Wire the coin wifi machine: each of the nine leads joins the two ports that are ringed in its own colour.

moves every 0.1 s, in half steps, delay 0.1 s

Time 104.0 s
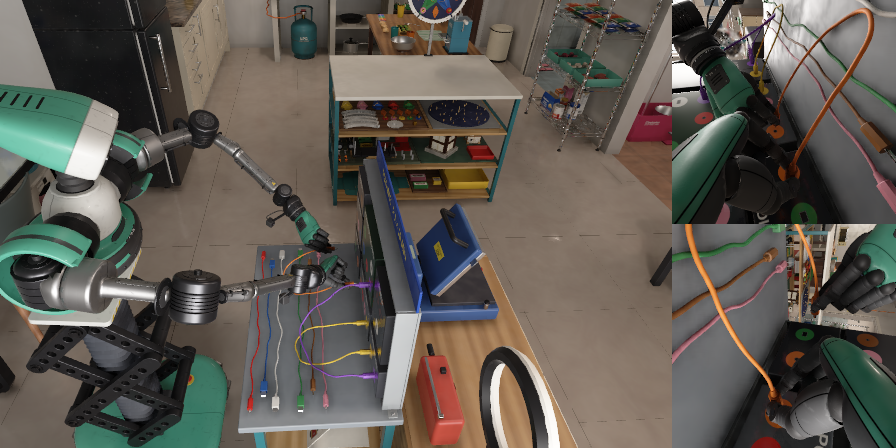C538 R506746496577563507492498600003t517533624i516558626m507544568r490542560l478540555e426674412 L494740528577564503496501600002t515466624i516442626m507455563r490457556l478458551e394666586

R496554501508504502500
R498548499506504502500
R500534500
R500522500503500499500
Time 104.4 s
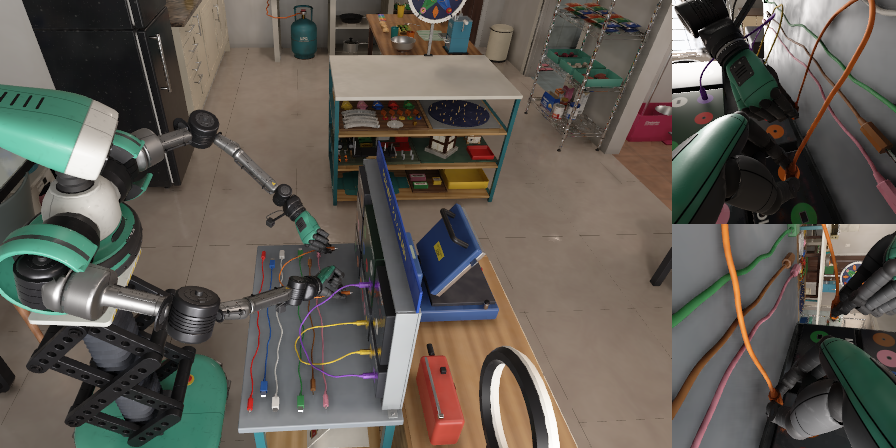C538 R506756496576564508495493600003t517533624i516558626m507544568r490541561l478540555e423685412 L494740528577564503496501600002t515466624i516442626m507455563r490457556l478458551e394666586

R498516499
hold
R501508498
hold
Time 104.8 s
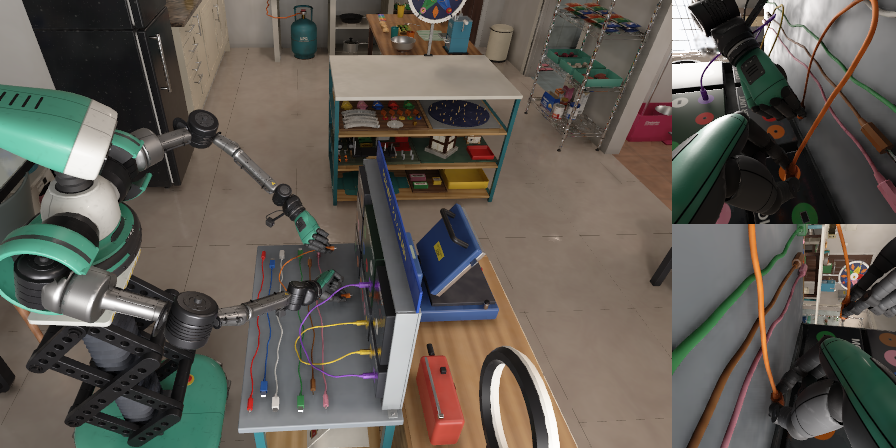C538 R505758496577563509495492600003t514533624i516558626m507544568r490541561l478540555e422688412 L493740528577564503496501600002t515466624i516442626m507455563r490457556l478458551e393666586

hold
R500488500497502501500t504507498i501493498m500500501r500500501l501500501
R501470503t507514496i502489497m499500500r500501500l501500500
R503458503496502501500t506520493i502485495m500500498r500501498l500501498
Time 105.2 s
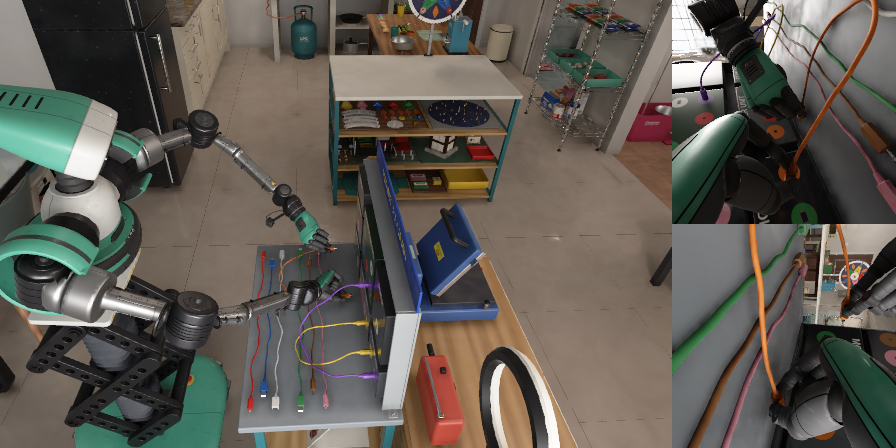C538 R505756496577564508496493600003t516534624i516558626m507544569r490541561l479540556e423684412 L494740528577564503496501600002t515466624i516442626m507455563r490457556l478458551e394666586

R504458501494504500500t503513496i501490497m500500497l500501498
R506460502494504500500t501510497m500500497r500500497l500501498
R506466502494504500500t499508497i501490497m500500497r500501497l500501498
R508472502496502501500
